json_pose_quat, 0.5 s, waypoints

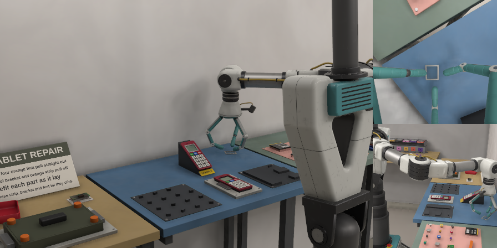R 701 -314 -5, -1 1 -100, -46 89 1, 43, tips 0 -28 168, 24 14 168, -24 14 168. Base. Camera -651 942 608, 76 -59 -26, -62 -79 -1
{"arm": {"position": [0.701, -0.314, -0.005], "rotation": [0.001, 0.236, -0.972, -0.007], "gripper": 0.043, "thumb": [0.000, -0.028, 0.168], "index": [0.024, 0.014, 0.168], "middle": [-0.024, 0.014, 0.168]}, "base": [0.000, 0.000, 0.000]}

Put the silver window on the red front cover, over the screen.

{"arm": {"position": [0.704, -0.320, -0.023], "rotation": [-0.003, 0.242, -0.970, -0.001]}}
